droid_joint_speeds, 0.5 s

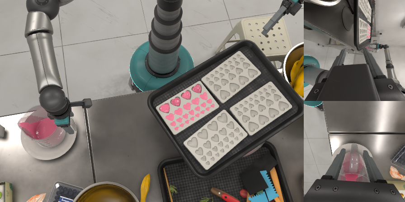R joints 95 63 -110 68 -81 77 -81, 440 -437 112, 0 1 -100, 100 -9 0, 50. L joints 121 136 -127 119 131 -66 9, 243 294 176, 53 -76 -37, 21 -30 93, 50. Torso joints 300. Camera 800 -256 1198, -33 9 -94, 19 98 2

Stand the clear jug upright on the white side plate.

[0.13, 0.03, 0.05, 0.04, -0.02, 0.17, 0.02, 0.38, 0.00, 0.00, 0.00, 0.00, 0.00, 0.00, 0.00, 0.38, 0.000]
